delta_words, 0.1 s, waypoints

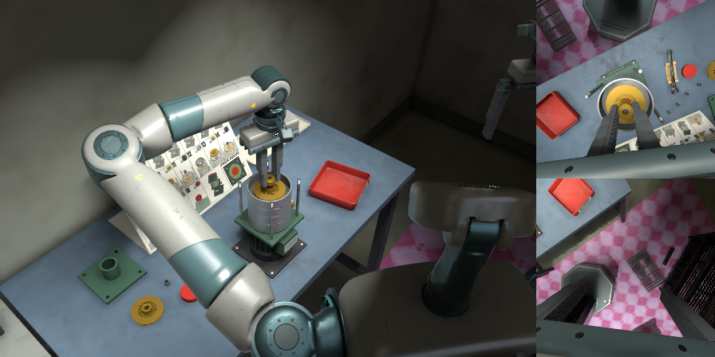R 548 669 854, 0 100 1, 99 0 14, 128. L 3 819 856, 0 100 1, -85 0 -53, 25. Base. Camera 1088, 0 69 72, 100 0 0

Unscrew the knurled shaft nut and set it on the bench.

R right 0 tipaway 0 L up 1 ccw 53 close 25 B500500500
